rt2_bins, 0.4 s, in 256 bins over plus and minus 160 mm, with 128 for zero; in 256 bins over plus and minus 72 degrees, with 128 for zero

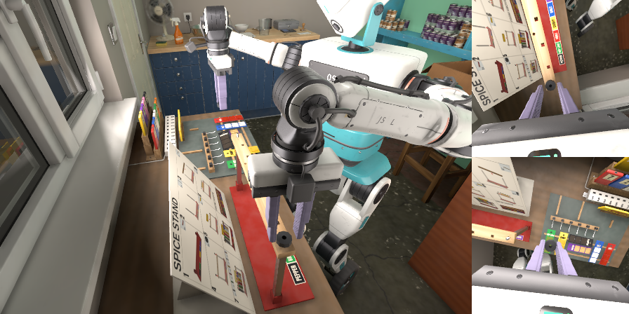R 392 -252 298, 0 -1 -100, -35 -94 1, 28. L 594 240 280, 0 0 -100, -86 51 0, 38. Base. Camera 826 418 664, -47 -65 -60, -80 60 -3

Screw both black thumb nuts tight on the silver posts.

0 144 192 130 128 128 179 255 128 128 128 128 128 128 180 128 128 128
